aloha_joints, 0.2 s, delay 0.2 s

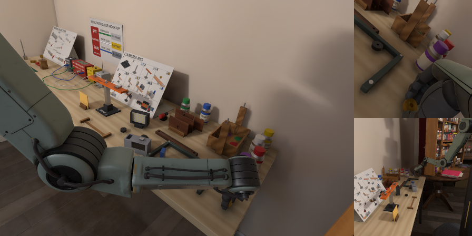R joints 5 24 68 31 -70 -58, 690 56 822, 0 0 -100, 67 74 0, 21, tips 20 34 148, 30 74 150, 8 75 150, -13 48 77. Torso joints 719. Base. Camera 405 -323 1354, 18 85 -50, 98 -15 11
[0.088, 0.425, 1.178, 0.534, -1.227, -1.012, 0.18, 0.020, 0.034, 0.148, 0.030, 0.074, 0.150, 0.008, 0.075, 0.150, -0.013, 0.048, 0.077, 0.719, 0.000, 0.000, 0.000]

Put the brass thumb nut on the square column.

[0.008, 0.423, 1.279, 0.541, -1.328, -0.999, 0.05, 0.021, 0.047, 0.145, 0.030, 0.068, 0.148, 0.007, 0.067, 0.147, -0.013, 0.050, 0.071, 0.719, 0.000, 0.000, 0.000]
